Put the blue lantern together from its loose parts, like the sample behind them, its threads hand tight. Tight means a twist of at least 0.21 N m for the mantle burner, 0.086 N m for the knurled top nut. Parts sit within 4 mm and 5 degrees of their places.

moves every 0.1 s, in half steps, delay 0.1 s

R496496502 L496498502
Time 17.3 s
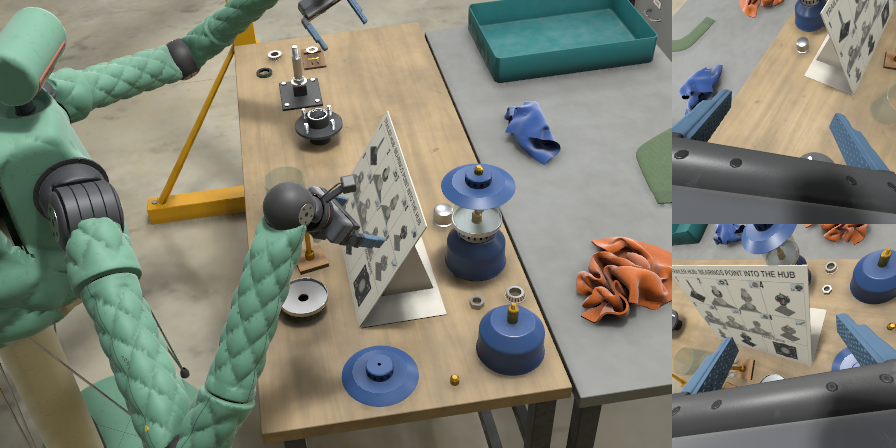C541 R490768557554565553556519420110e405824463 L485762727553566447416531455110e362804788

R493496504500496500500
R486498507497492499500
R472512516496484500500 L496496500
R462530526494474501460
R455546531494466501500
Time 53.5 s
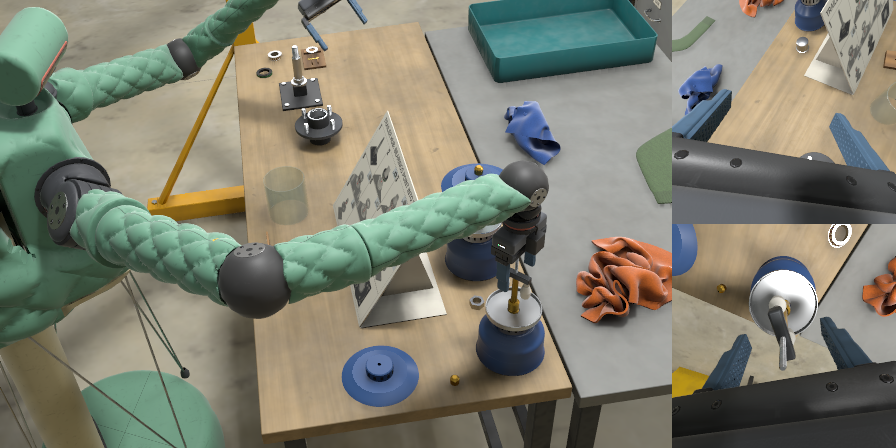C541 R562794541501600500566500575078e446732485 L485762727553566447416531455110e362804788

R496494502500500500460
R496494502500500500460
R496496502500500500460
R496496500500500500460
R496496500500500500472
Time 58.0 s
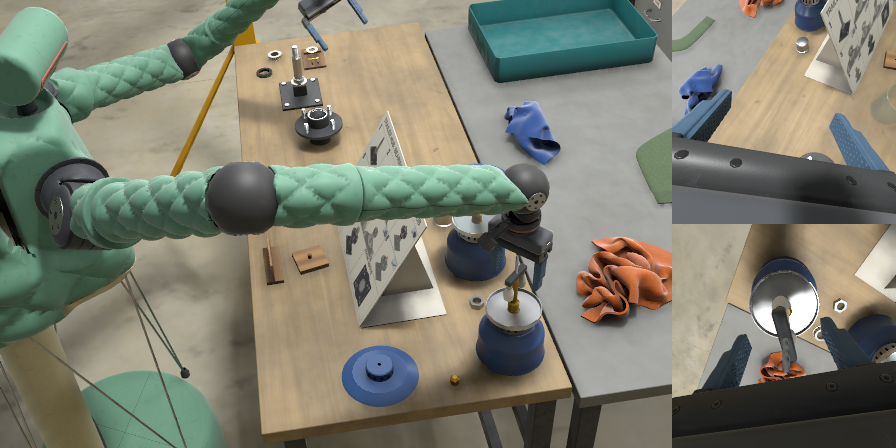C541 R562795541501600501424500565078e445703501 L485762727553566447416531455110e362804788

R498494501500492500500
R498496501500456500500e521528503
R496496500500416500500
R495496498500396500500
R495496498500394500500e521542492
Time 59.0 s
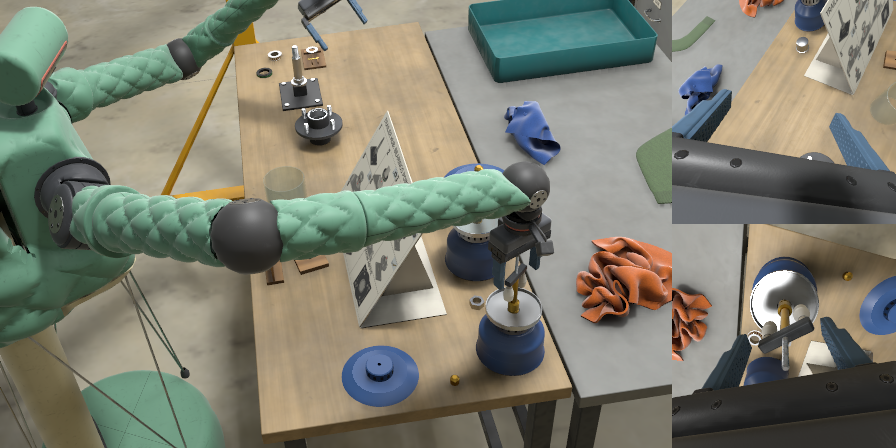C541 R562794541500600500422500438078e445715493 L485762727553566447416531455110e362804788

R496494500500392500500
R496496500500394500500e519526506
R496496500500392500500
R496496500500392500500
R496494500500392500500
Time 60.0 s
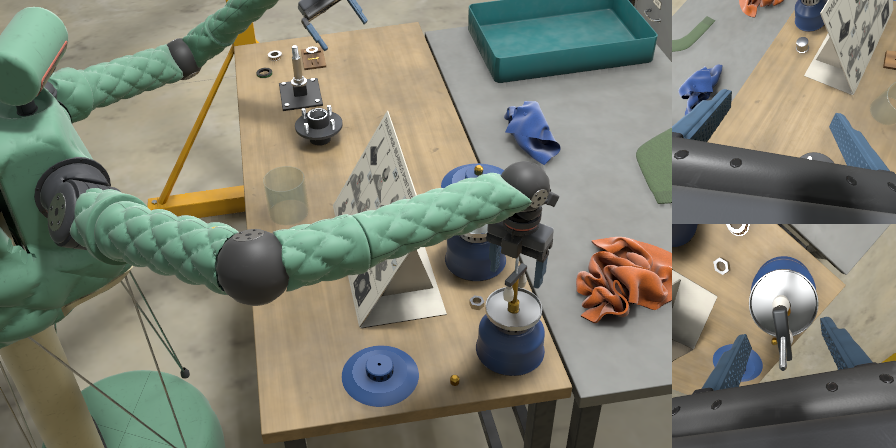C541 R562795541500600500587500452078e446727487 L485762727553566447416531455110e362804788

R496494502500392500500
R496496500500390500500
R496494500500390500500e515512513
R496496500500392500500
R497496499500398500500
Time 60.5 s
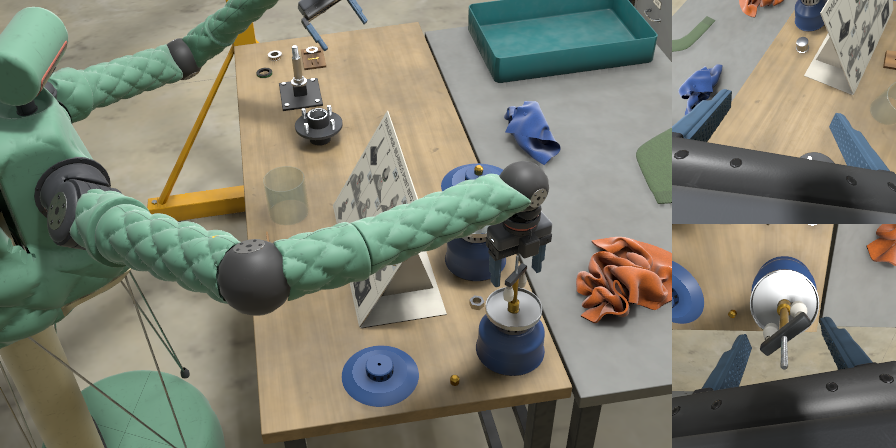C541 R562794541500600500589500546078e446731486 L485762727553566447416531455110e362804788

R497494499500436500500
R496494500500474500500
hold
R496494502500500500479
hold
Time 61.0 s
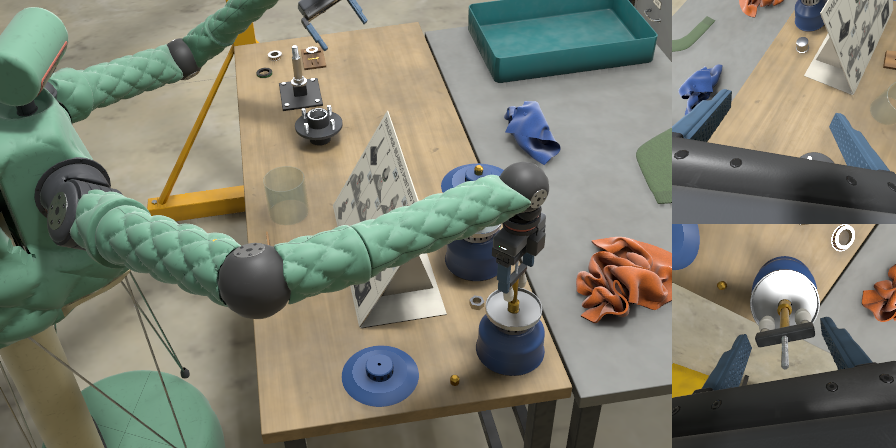C541 R562794541500600500565500576078e446732485 L485762727553566447416531455110e362804788

hold
hold
R496496500499508498500
R496496500499544498494
R496498500500584500500e517492521
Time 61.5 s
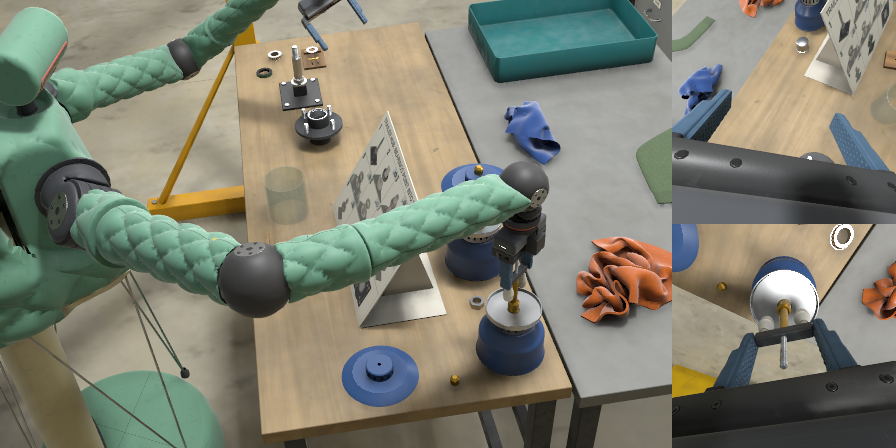C541 R562794541500600499568500573062e446732486 L485762727553566447416531455110e362804788

R496498500500606500500
R496498500500608500500
R496500500500608500500e516486523
R496500500500610500500
R496500500500608500500
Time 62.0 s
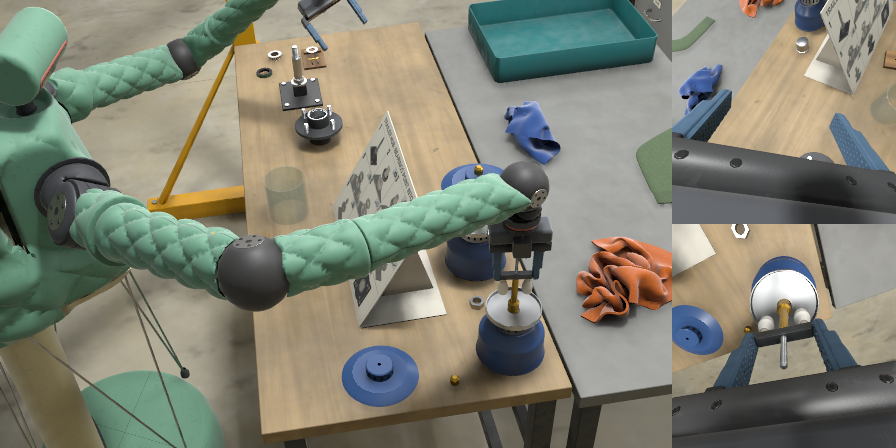C541 R562794541500600500599500487062e446729487 L484762727553566447416531455110e362804788

R496500500500606500500e513484522
R496500500500608500500
R497500499500608500500
R497500499500610500500e515482526
R497500499498610501500
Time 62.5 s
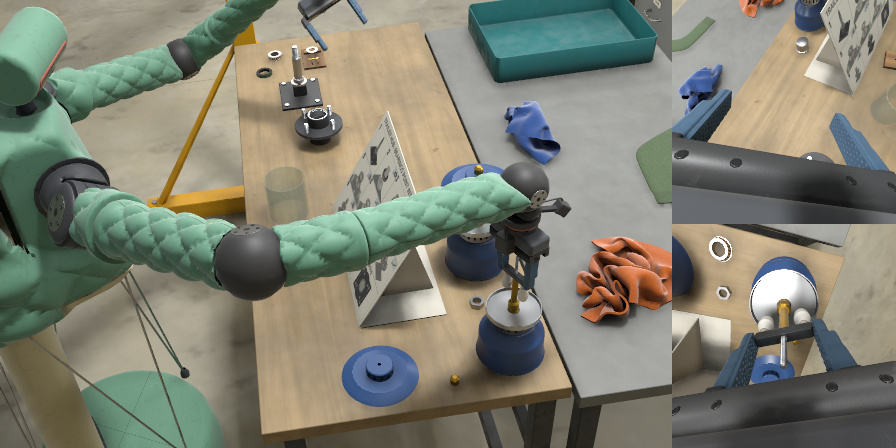C541 R562794541500600500545500411062e446725488 L484762727553566447416531455110e362804788

R497500499498608501500e515484526
R497500499500608500500
R497500499500610500500
R497500499500610500500
R497500499498610501500e515478530
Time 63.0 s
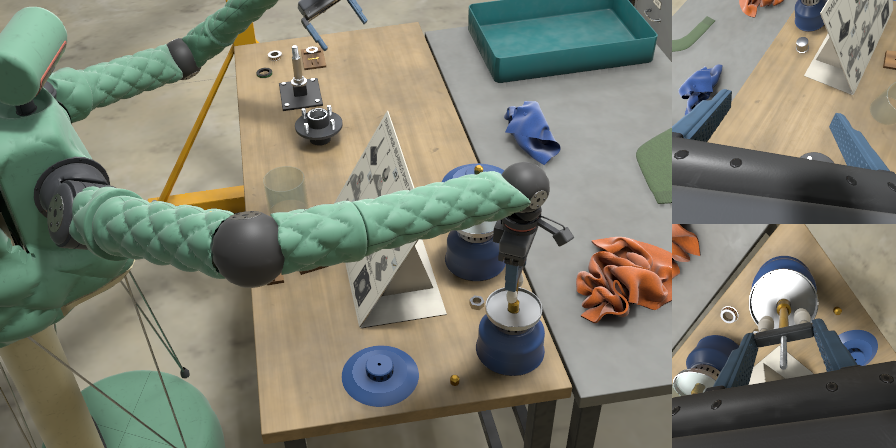C541 R562794541499600501451500413062e446720490 L484762727553566447416531455110e362804788

R497500499498608501500
R496500497498606501500
R496500497498608501500
R496500497498610501500e517474538
R496500497498610501500
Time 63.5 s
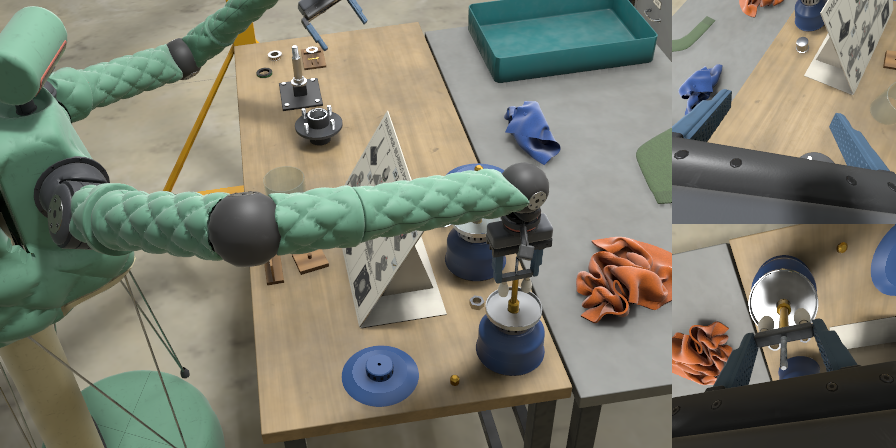C541 R562795542500600501400500493062e445713494 L485762727553566447416531455110e362804788

R496500497498608501500
R496500497498602501500
R495500498498566501500e520486535
hold
hold
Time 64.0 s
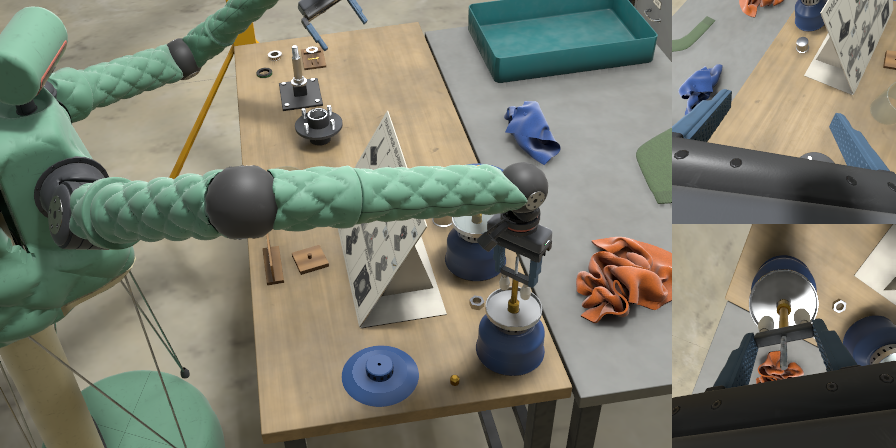C541 R562795541501600501424500565062e445705500 L485762727553566447416531455110e362804788

hold
R495500498498500501516
hold
hold
hold
R496494500500492500500
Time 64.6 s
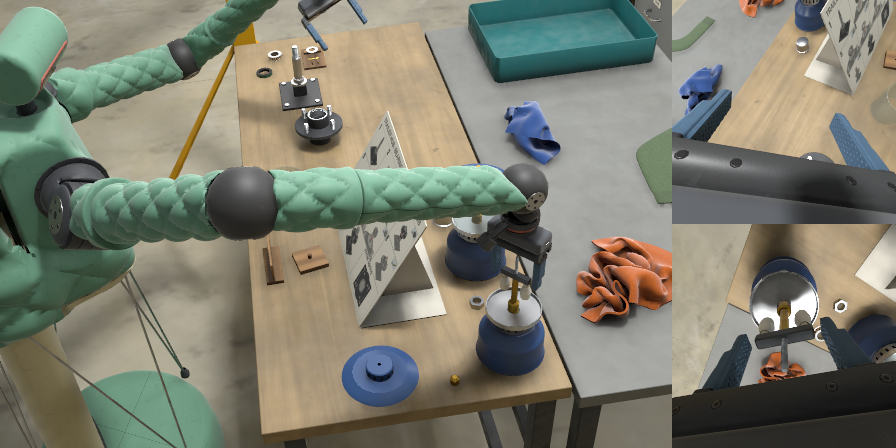C541 R562795541501600500424500565078e445705500 L485762727553566447416531455110e362804788

R496494500500456500500
R496494500500416500500
R496496500500396500500
R496496502500394500500e521544492
R496496500500392500500
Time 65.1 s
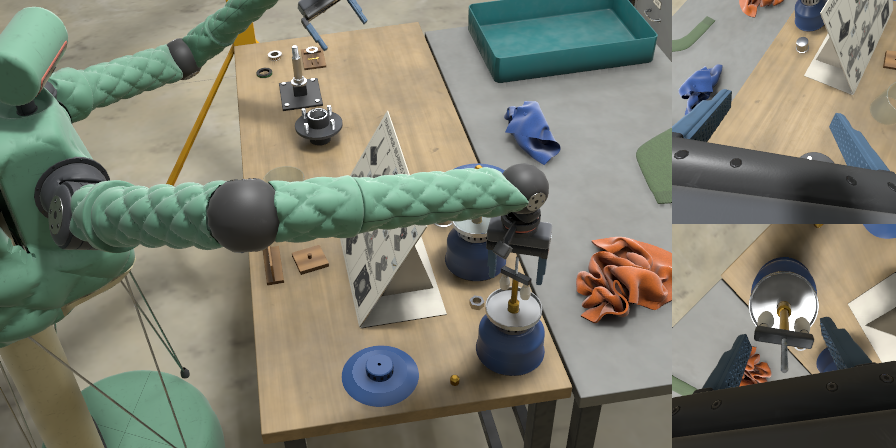C541 R562795541500600501402500521078e445709496 L485762727553566447416531455110e362804788

R496494500500392500500
R496494502500392500500
R496494502500394500500
R496494500500392500500e517530503
R496494500499392498500
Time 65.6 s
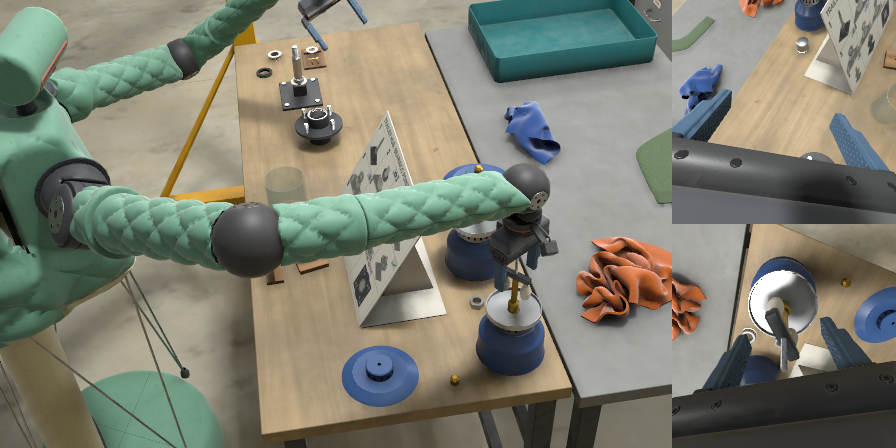C541 R562795541499600500428500430078e446717492 L485762727553566447416531455110e362804788

R495498498502392499500
R496496500500392500500
R496496500500392500500e518522509
R496494502500394500500
R497496499500392500500
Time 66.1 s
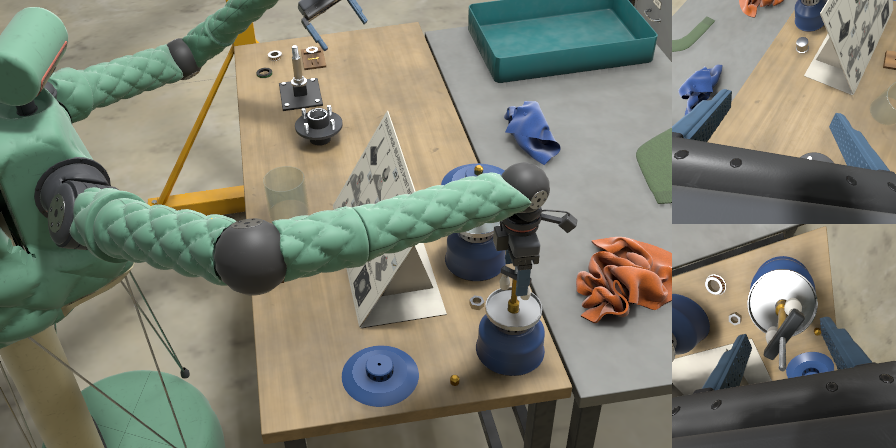C541 R562795541499600500518500402078e446723489 L485762727553566447416531455110e362804788

R496494502500390500500
R496496500500392500500e516516510
R496494500502390499500
R496496500500392500500
R496496500500392500500e518512513
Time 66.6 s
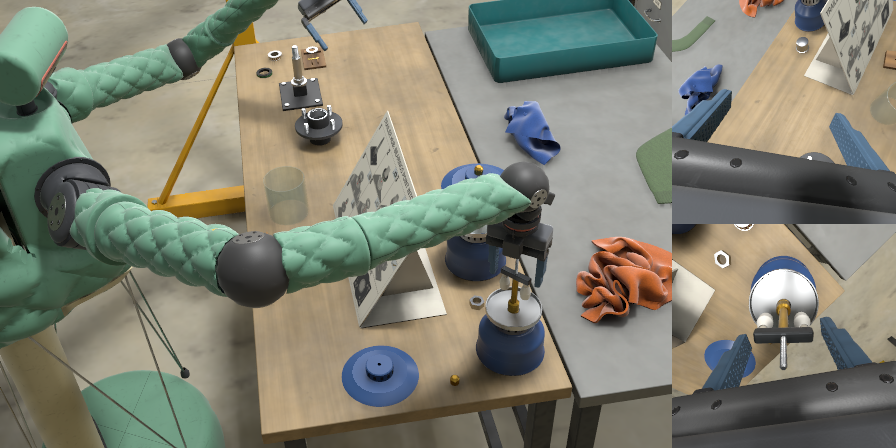C541 R562795541500600500592500460078e446728487 L485762727553566447416531455110e362804788

R496494502500392500500
R497496499500392500500
R497496499500392500500e516508514
R496496500500400500500
R496496500500436500500
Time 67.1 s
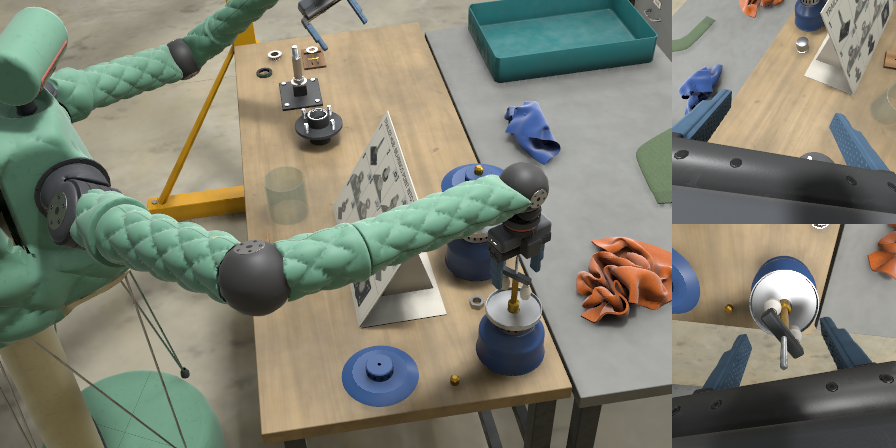C541 R562795541500600499584500555078e446731486 L485762727553566447416531455110e362804788

R496494502500474500500
R496494500500496500500
R496494500500500500460
R496496500500500500460
R496496502500500500460
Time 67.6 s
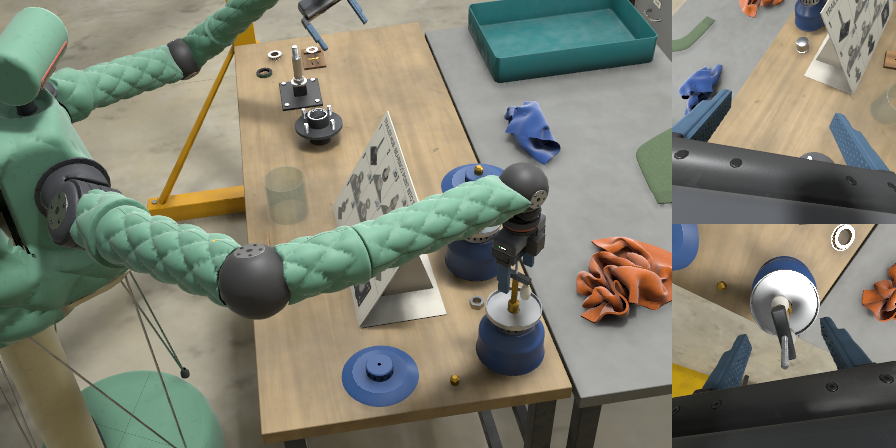C541 R562795541500600500565500576076e446732485 L485762727553566447416531455110e362804788

R496496502500500500460
R496496500500500500473
hold
R496496500500508500500
R496496500500546500500e516496519
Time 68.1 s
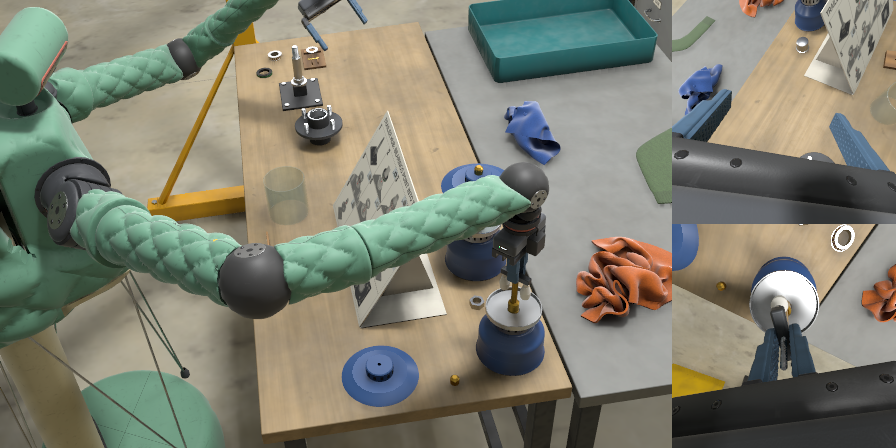C541 R562795541500600500565500576014e446732485 L485762727553566447416531455110e362804788

R496496500500588500495
R496498500500610500500
R496498500500614500500e516484523
R496498500500614500500
R496498500498616501500
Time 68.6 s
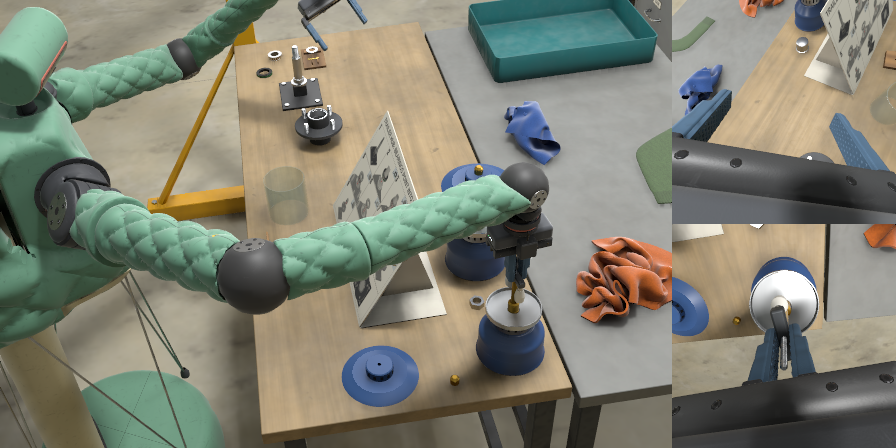C541 R562795541500600500599500514014e446730486 L484762727553566447416531455110e362804788

R496500500498614501500e514484524
R496500500500614500500
R497500499500614500500
R497502499498614501500e515482526
R497502499498614501500
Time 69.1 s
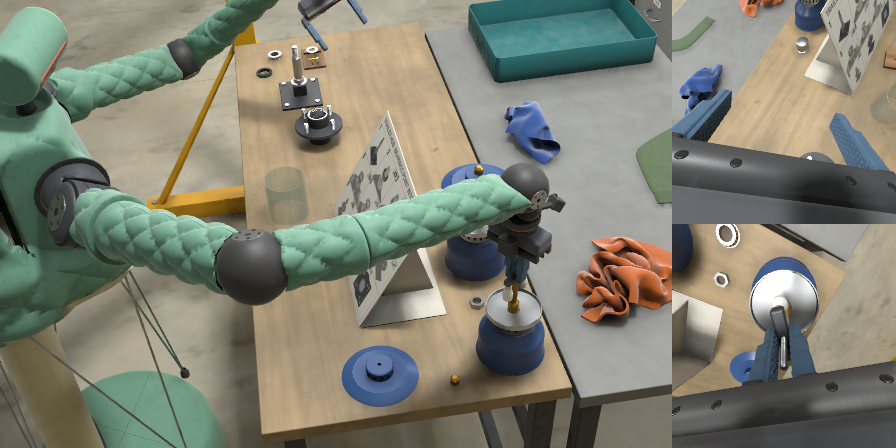C541 R562795541500600500563500422014e446726488 L485762727553566447416531455110e362804788

R497502499498616501500
R497504499500616500500
R497504499500612500500e513482527
R496504497498616501500
R496504497498616501500e514480529
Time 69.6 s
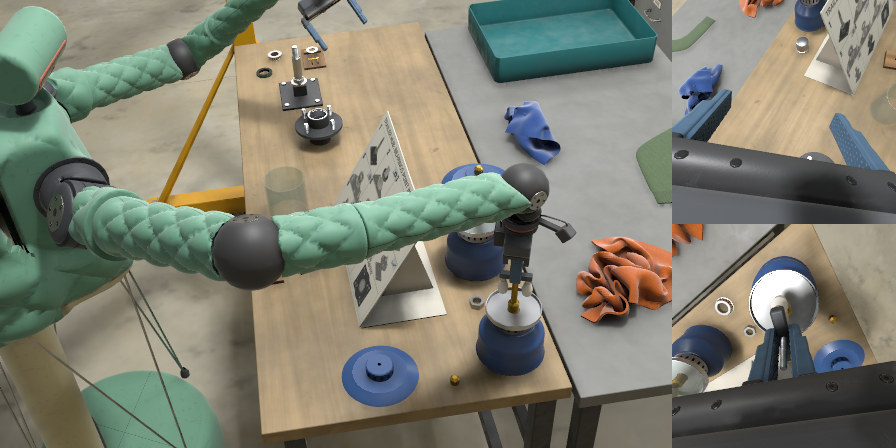C541 R562795541500600501465501406014e446721490 L484762727553566447416531455110e362804788

R497504499498614501500
R496506497500612500500
R496506497500614500500e514476533
R496506497498606501500
R496504497498570501500
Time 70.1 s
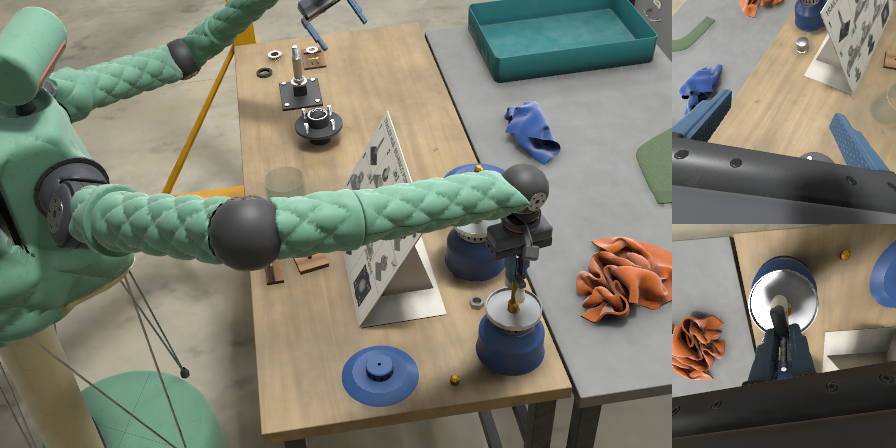C541 R562795541500600501402500482014e445714494 L484762727553566447416531455110e362804788

hold
hold
hold
R495504498500504500530
hold
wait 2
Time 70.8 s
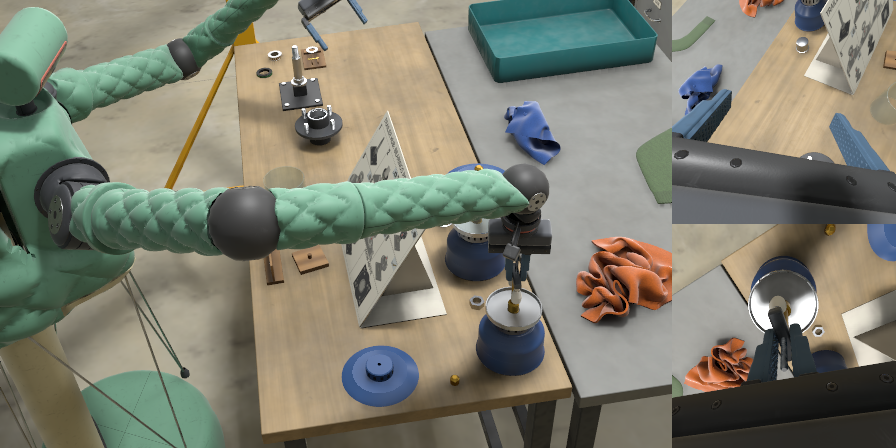C541 R562795541500600501401500511015e445711495 L485762727553566447416531455110e362804788

hold
hold
hold
R496492502
hold
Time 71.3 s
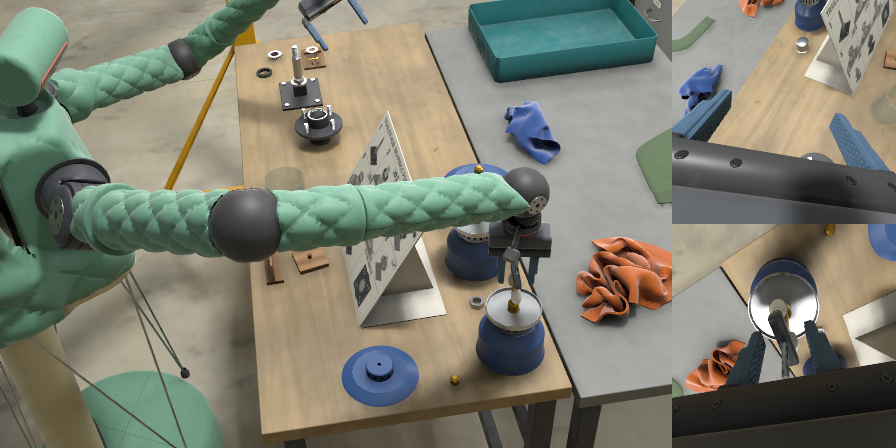C541 R562797541500600501401499513045e445712495 L485762727553566447416531455110e362804788

hold
hold
hold
R496484500
R496470500
R496450500
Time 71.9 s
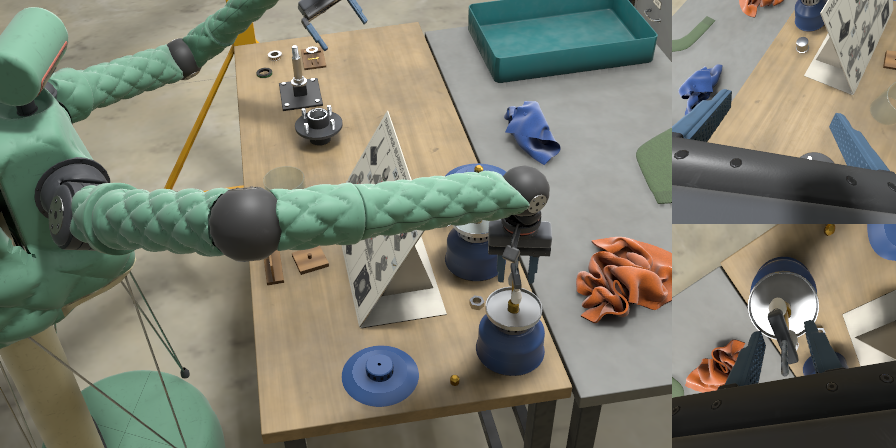C541 R562796541500600501401500513045e445711495 L485762727553566447416531455110e362804788

R496434500e510488520
R495426503497498499500e511486521
R493428504497494499500
R483438515496482500500
R470448526496470500500
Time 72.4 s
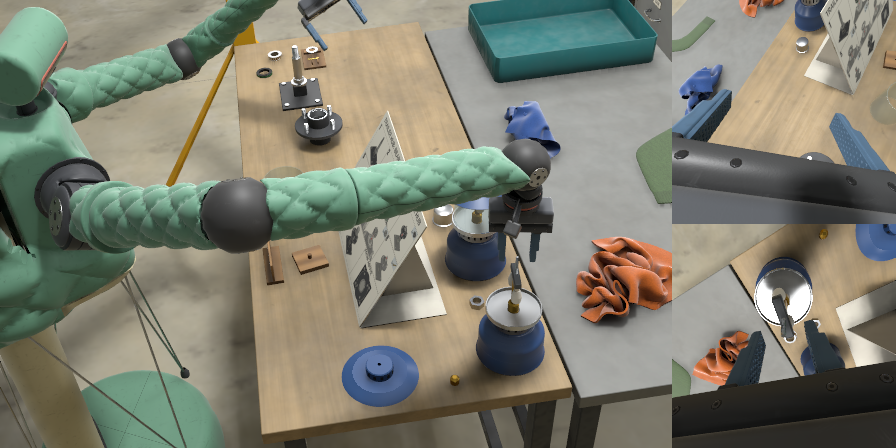C541 R561781541500600500401500511045e442706496 L484762727553566447416531455110e362804788

R461462538494464501500
R453472541494462501500
R450478547493462499500
R450484547493462499500
R451486549493462499500e502494508
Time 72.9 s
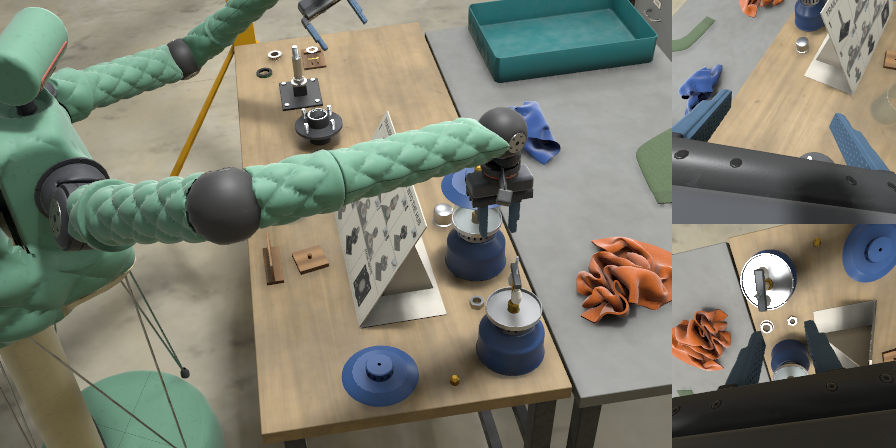C541 R552772550501600495402500480045e438701495 L485762727553566447416531455110e362804788

R451490549495462498500
R452492546494464496500
R452492546494464496540
R451492549494462496540
R452496551494462496540
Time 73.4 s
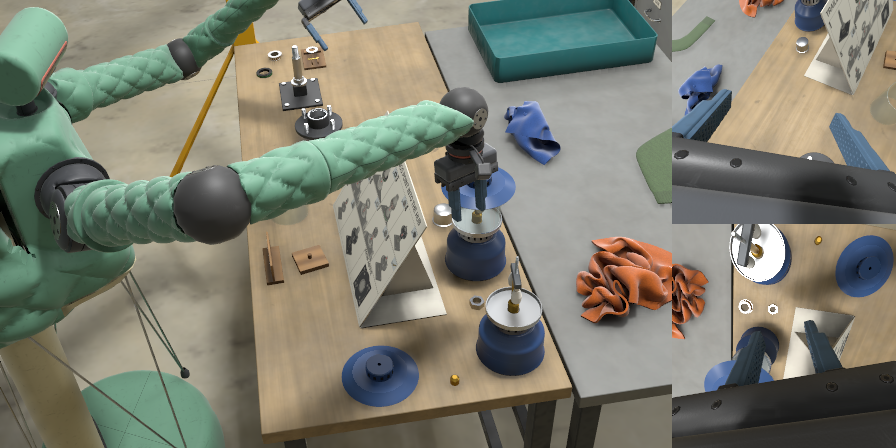C541 R540770563506599490414500449045e434699493 L485762727553566447416531455110e362804788

R452498551496462497540
R451498549496462497533e507502505
R451500549496462496500e509502504
R453500548496464496500e509498509
R452500551497464495500e509498509
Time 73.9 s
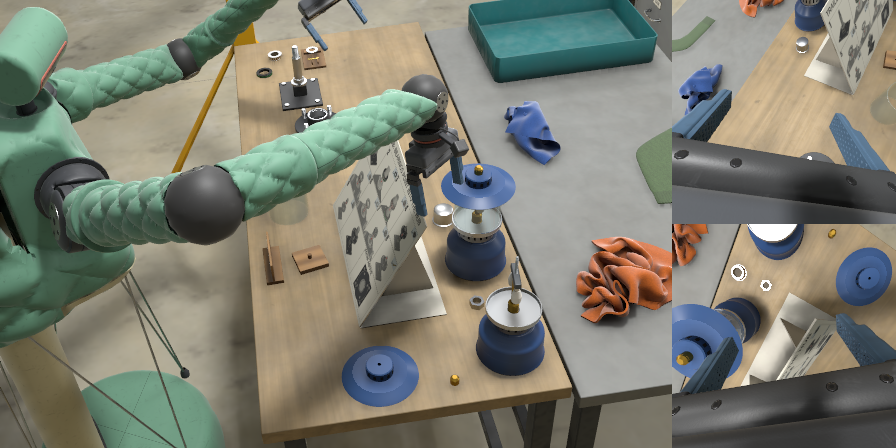C541 R528771575514598489437500422110e431698491 L485762727553566447416531455110e362804788

R452502551497464495500
R450502552497462495500
R452502551498462492500
R452502551499462494500
R452504551499462494500
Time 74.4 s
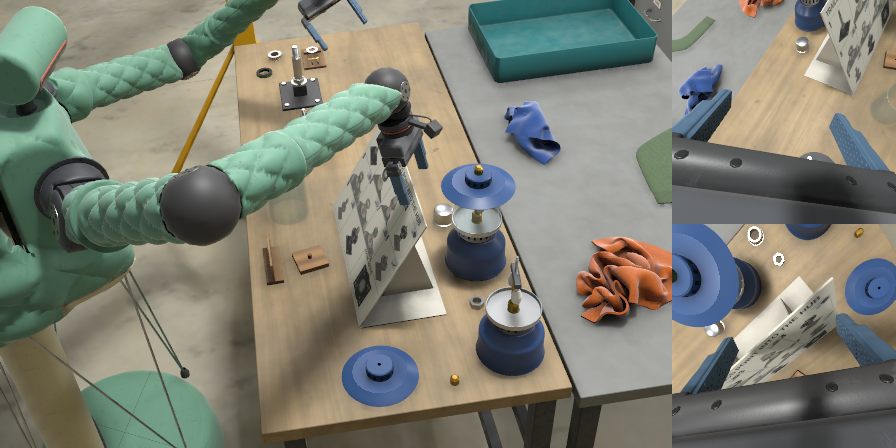C541 R516772588523597492466500406110e430697490 L485762727553566447416531455110e362804788

R453506550499464494500
R453506553499462494500e517506512
R453506553499462494500
R451506554501462493500
R452506551501464493500
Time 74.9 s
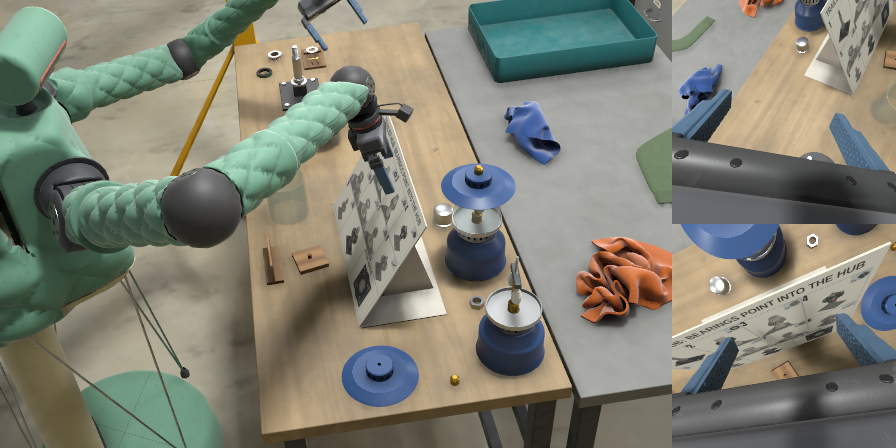C541 R504774602530595500501500400110e431698490 L485762727553566447416531455110e362804788

R450508552502462495500
R452510551502462495500
R451510554504462494500
R451510554504462494500
R453510553504462494500e524508517
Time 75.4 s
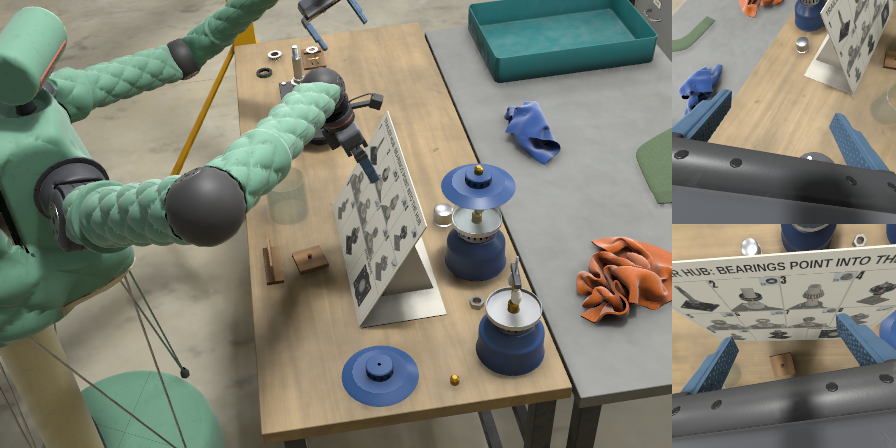C541 R492777615534593512534500406110e432699491 L485762727553566447416531455110e362804788

R452512551504462494500e527510518
R452514551504464496500e525508519
R450514552506464495500e525504523
R449514555506462495500e528506524
R450514552506462495500
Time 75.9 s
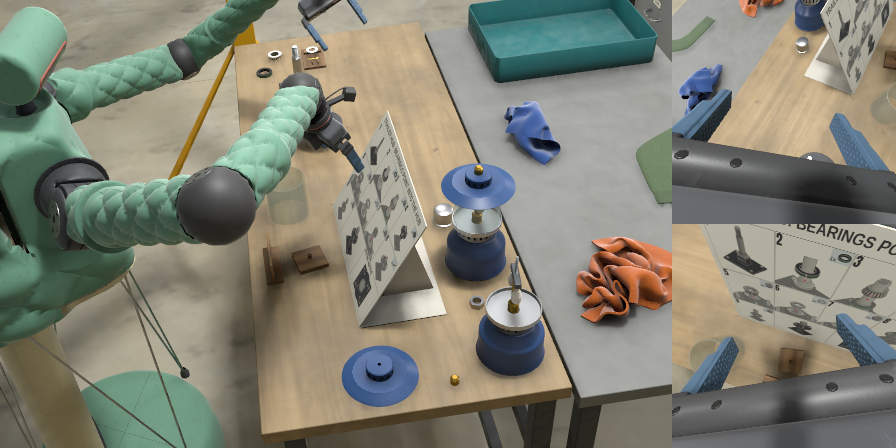C541 R479781628532591526563500423110e436701494 L485762727553566447416531455110e362804788

R448518553504462496500
R452518551505462497500
R450518552507462496500
R449520550507462496500
R450520547507462496500
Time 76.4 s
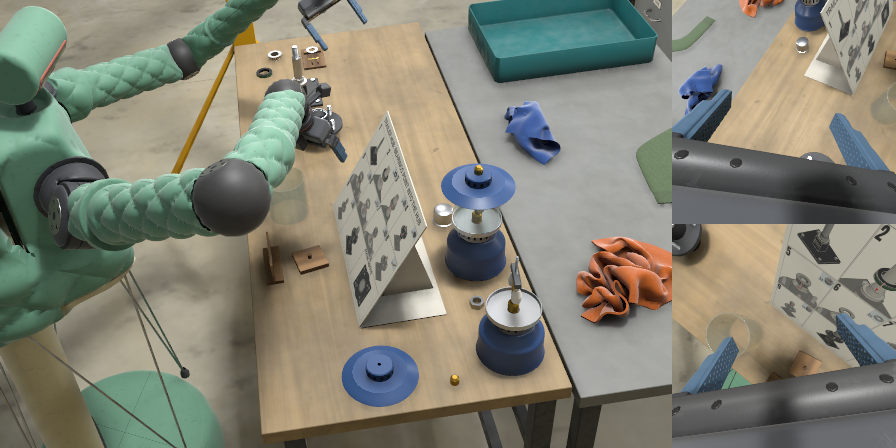C541 R467787642524588540586500449110e441701499 L485762727553566447416531455110e362804788

R449524550508462498500e540516536
R450526547508462498500e541520538
R452528546508462498500e541518542
R453530544506462499500e542518544
R453534544506462499500e546524547
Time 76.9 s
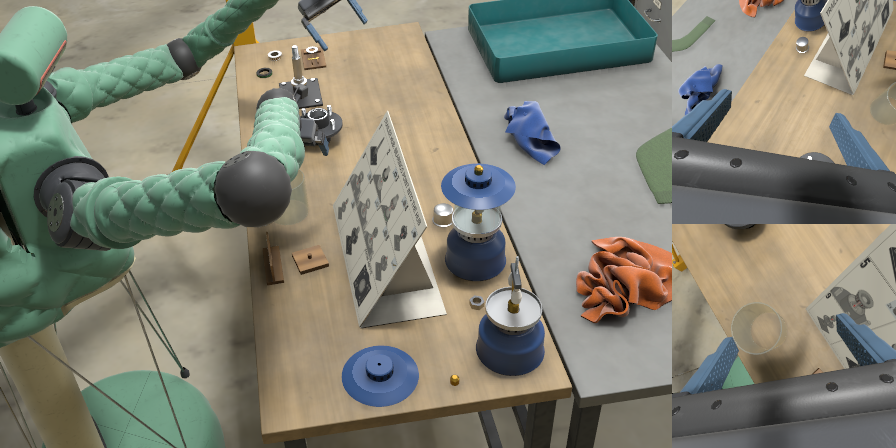C541 R454794654510585552598500481110e449704507 L485762727553566447416531455110e362804788

R454536543507464501500
R455542540509462500500
R459546534509462500500
R466552526507462501500
R474552520506466504500
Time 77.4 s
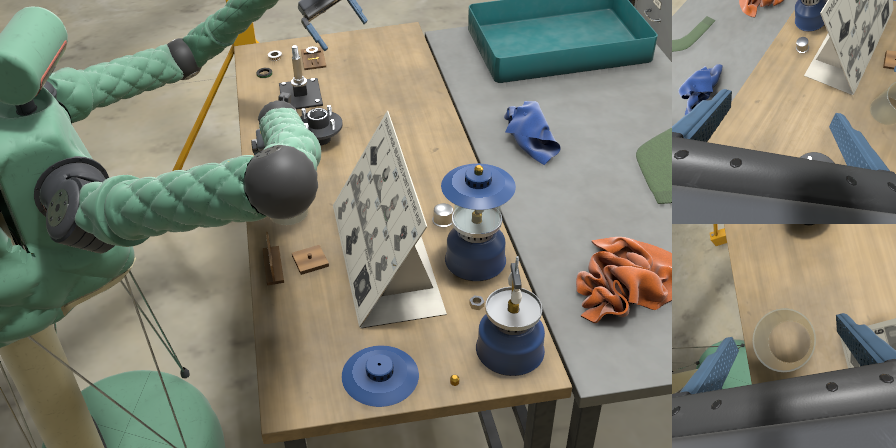C541 R443805664492582557599500515110e459710517 L485762727553566447416531455110e363804788

R481542512505474502500
R489528505504482500500e524534517
Re513516513
R494500501
R496498500
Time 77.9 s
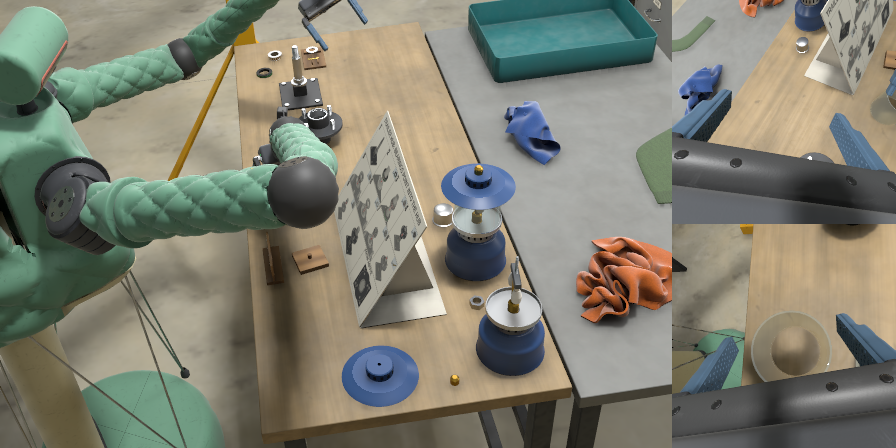C541 R440814667479579557594500535110e465719521 L485762727553566447416531455110e362804788

hold
hold
hold
hold
R498500501
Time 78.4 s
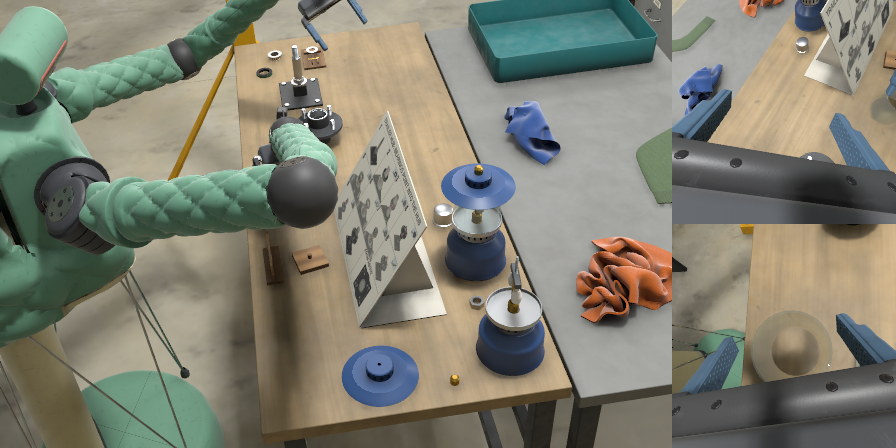C541 R440814667479579557594500535110e465719521 L485762727553566447416531455110e362804788

hold
hold
hold
R496504502
R496514502
R496530502e513496531
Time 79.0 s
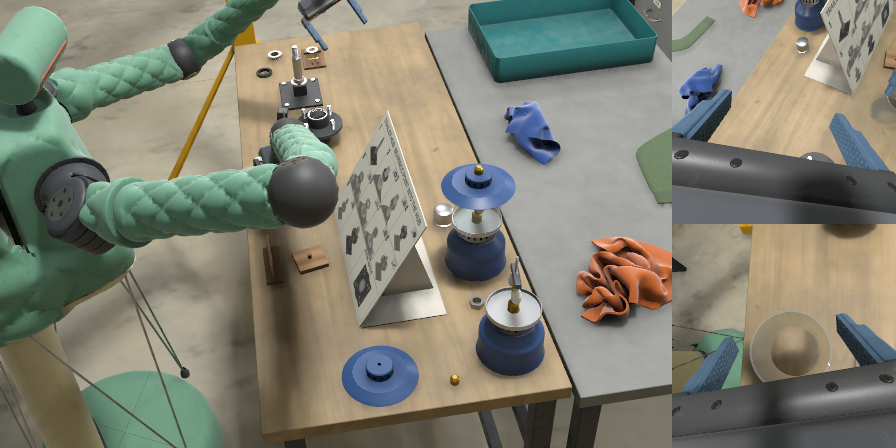C541 R440815667479579557594500535110e465719521 L485762727553566447416531455110e362804788

R496542502e513484545
R496548502e517490547
R496546502498500501500e520508539
R496540500
R497528499
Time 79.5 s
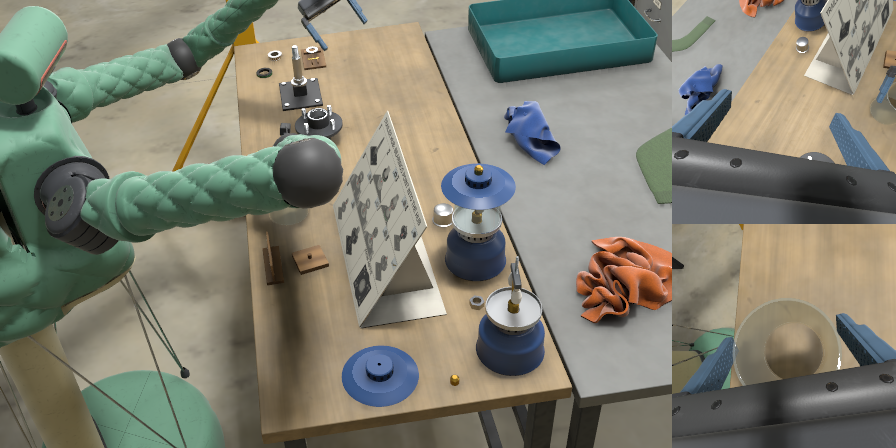C541 R440827667478580557594501535110e467716529 L484762727553566447416531455110e362804788

R497514499
R497506499
hold
hold
R496498502500500500488
hold
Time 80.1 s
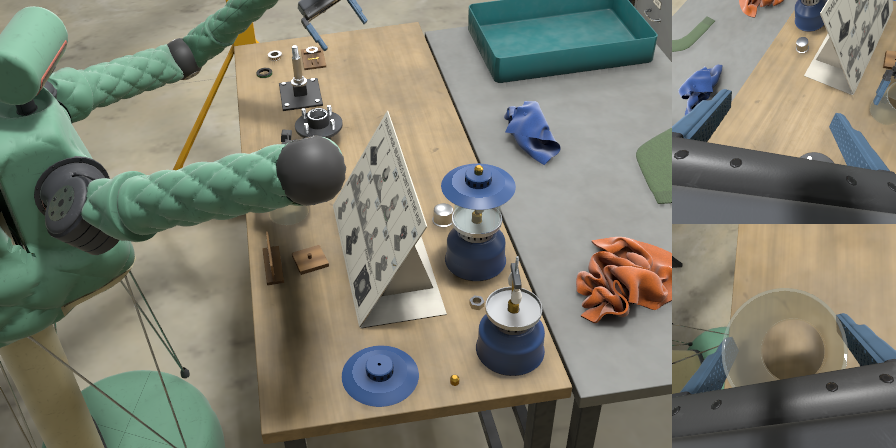C541 R440830667478580557594501535110e468716532 L484762727553566447416531455110e362804788

hold
hold
hold
hold
hold
hold
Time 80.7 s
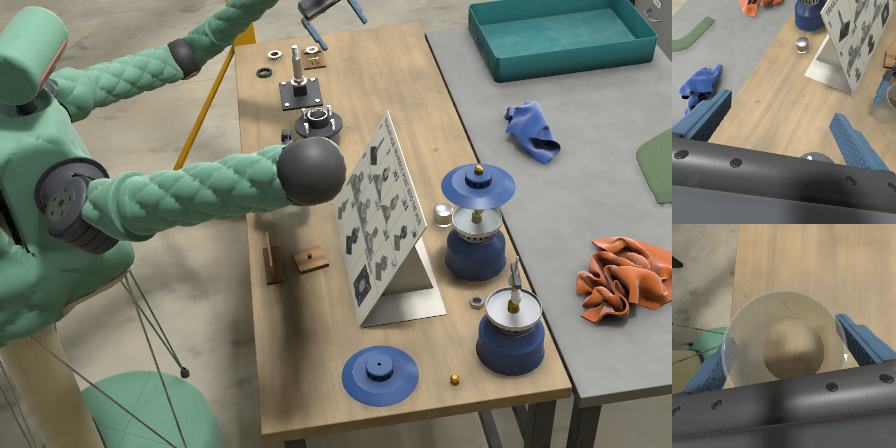C541 R440830667478579557594501535102e468716532 L485762727553566447416531455110e362804788

hold
R496490500
R496480500499500498495
R496464502
R496450502
R496442500
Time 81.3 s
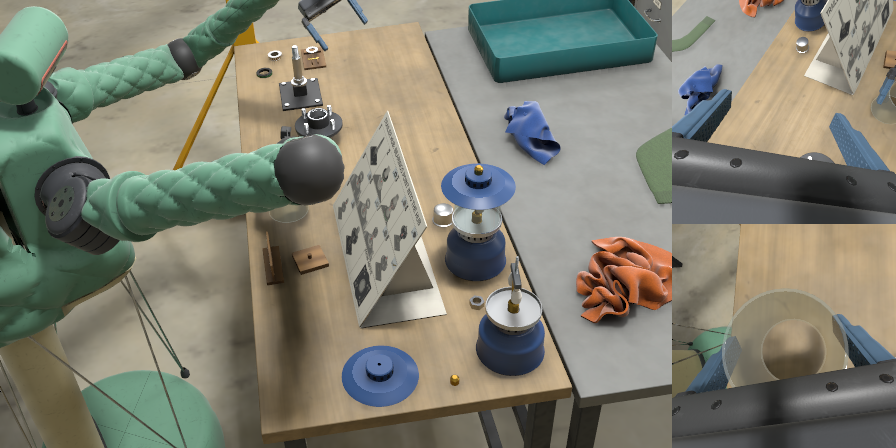C541 R440827667479580556594500535102e467715531 L485762727553566447416531455110e362804788

R496444500
R496458500
R496472502
hold
hold
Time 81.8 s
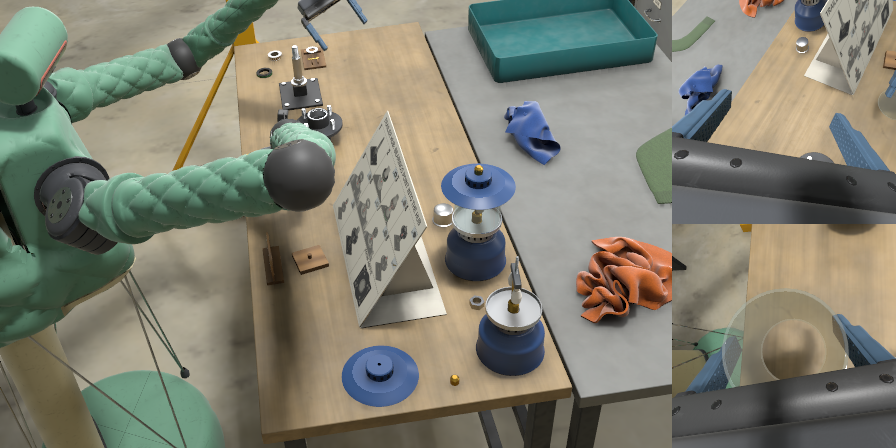C541 R440816667479580556594500535102e464713525 L484762727553566447416531455110e362804788

hold
hold
hold
R496496500
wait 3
R497484499500504500500
R499468498500508500500e497500495
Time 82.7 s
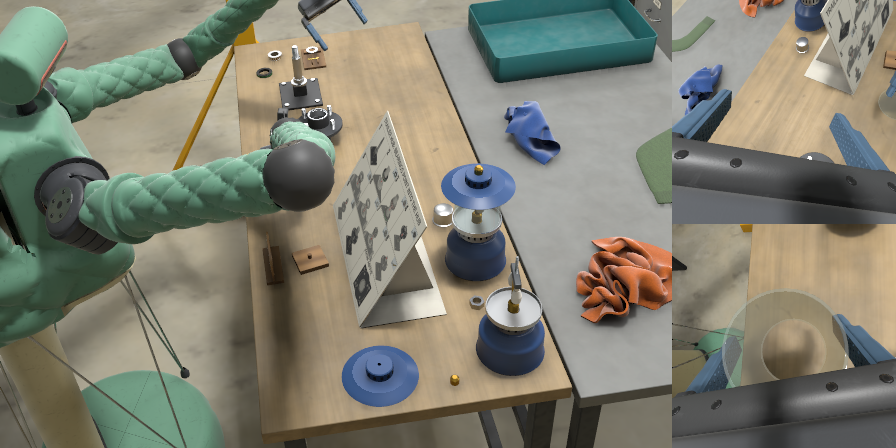C541 R440816667479580556594501535102e464713525 L485762727553566447416531455110e362804788

R503442496502514499500
R511420490502520499500
R522406478500524500500
R533398468500528500500
R544402458500530500500
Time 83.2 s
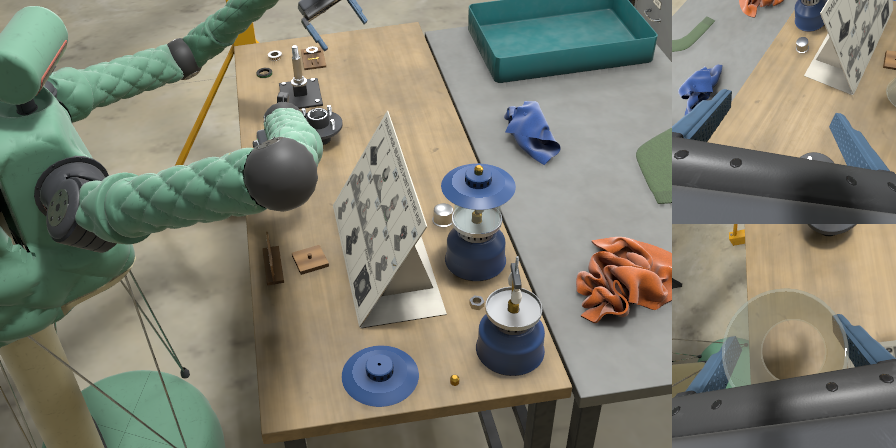C541 R443801665487579559598501521102e456706516 L484762727553566447416531455110e362804788

R551410450499530498500e454500434
R558418442499530498500
R564424437500530500500
R566434436500528500500
R569440432498530501500
